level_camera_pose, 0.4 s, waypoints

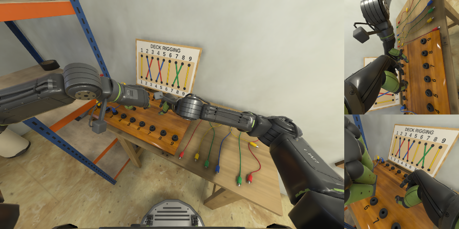R -54 377 400, -54 82 19, 6 -19 98, 15, tips 15 25 124, 15 68 125, 6 43 74, -10 40 66, -21 39 60. L -131 316 343, -19 84 51, -97 -8 -22, 15, tips 15 -26 124, 15 -68 126, 6 -43 74, -10 -40 66, -21 -39 59. Base. Head 0 46. Camera 526, 0 72 69, 100 0 0
R487594350446582519506481598015t500500500i500500500m500500500r500500500l500500500 L467579336481584551403492478015t500500500i500500500m500500500r500500500l500500500 B500500500 E500500

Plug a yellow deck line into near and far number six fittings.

R503588352463590524472465589015l500500499 L484576329485597516401485498015
